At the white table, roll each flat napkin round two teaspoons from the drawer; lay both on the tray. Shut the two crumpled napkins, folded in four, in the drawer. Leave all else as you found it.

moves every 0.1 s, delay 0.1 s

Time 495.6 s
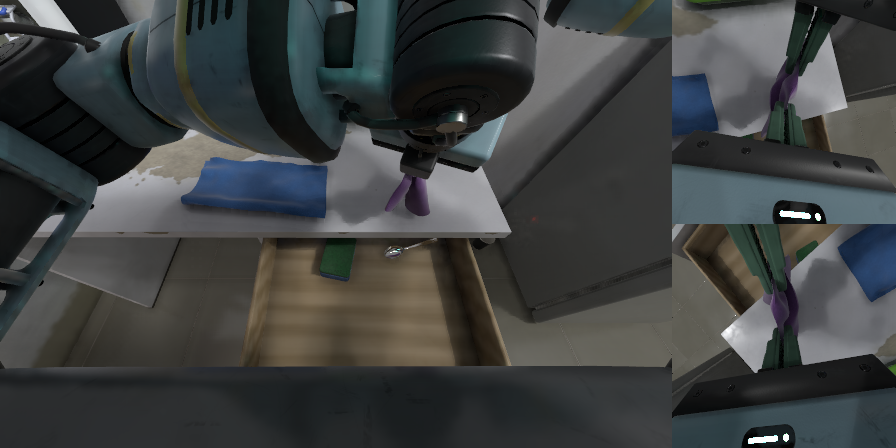C557 R540558327489595472411503546003e600515287 L532557314528583548589497454003e442529297 E500557

R502499491500509500500 L497500493500509499500
R502499491500509500500 L497500494499509499500
R503500492499509499500e508494494 L498500494499509500500
R502500492499509499500e509495493 L498500494500509500500
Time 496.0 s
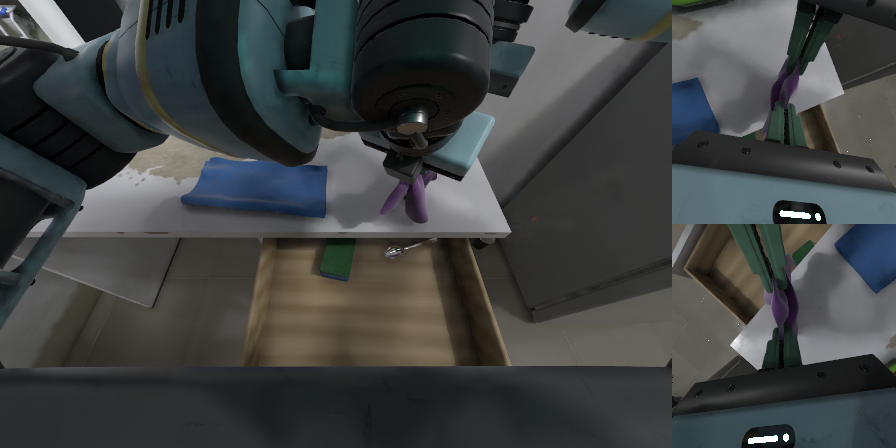C557 R541558323486596474419504558003e605513285 L531557311535583543581496442003e437531297 E500557

R502499491500509499500 L497500493500509499500
R502500491500509500500 L497500493499509499500
R503500492499509500500 L497499493499509500500
R502500491499509499500 L498500494500509500500
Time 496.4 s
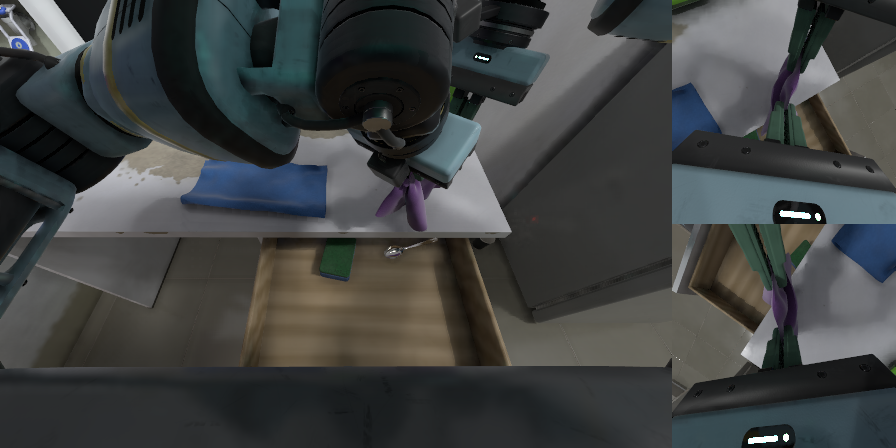C557 R542558319483596476428505569003e609513282 L530557308541583537572495431003e433533297 E500557

R502500491500509499500e509503495 L498501495500509499500
R501501491500509500500 L499501495499509499500
R501502491499509500500 L499502495499509500500
R501502491499508500500 L499502496500509500500
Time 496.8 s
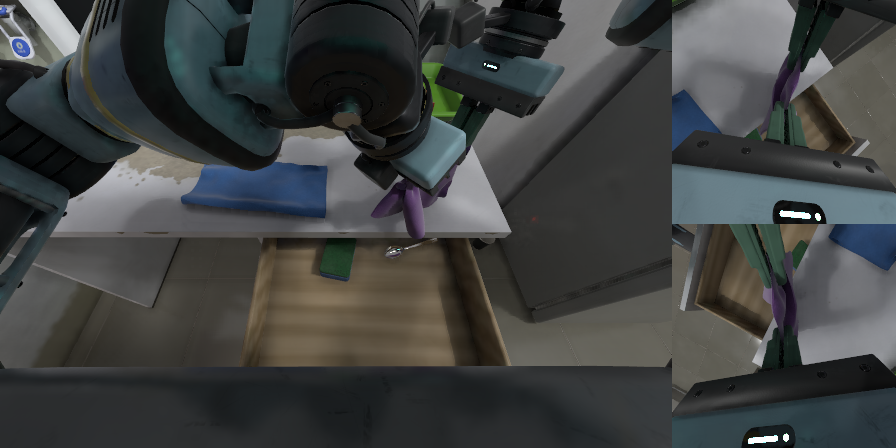C557 R543558315481595478438506578003e613514279 L530557305547583531562494422003e430535297 E500557

R501502491500509500500 L499502496500509499500
R501502491500509500500 L499502496499509500500
R501501491499509500500 L499502496499509500500
R501501491499509500500 L499502496499509500500
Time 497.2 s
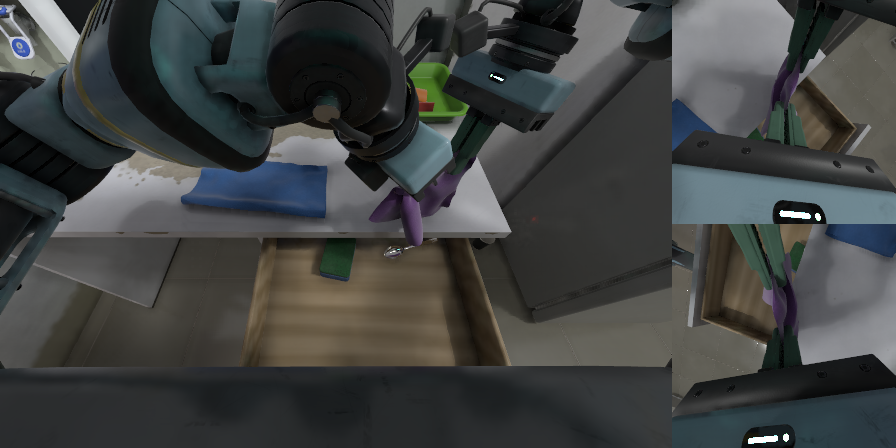C557 R543559311478595480449506586003e617514276 L529558303551583524551493414003e428537297 E500557

R501502491500509500500 L499502496500509500500
R501502491500509499500 L499502496500509499500
R501502491499509499500 L499502496499509499500
R501502491499509500500 L499502496499509500500
